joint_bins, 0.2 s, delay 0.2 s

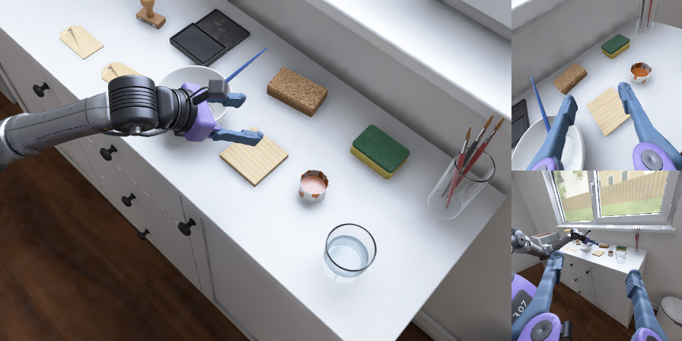R joints 34 32 -11 122 -76 65 -8, 426 -99 1117, 13 99 -7, 92 -15 -36, 100. L joints -11 50 28 115 -145 64 22, 484 576 923, 78 28 -57, 32 -95 -2, 68. Torso joints 182. Camera 473 62 1638, 3 50 -87, 100 -3 2

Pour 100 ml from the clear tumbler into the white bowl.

128 128 128 128 128 128 128 255 156 132 95 126 130 138 133 215 128
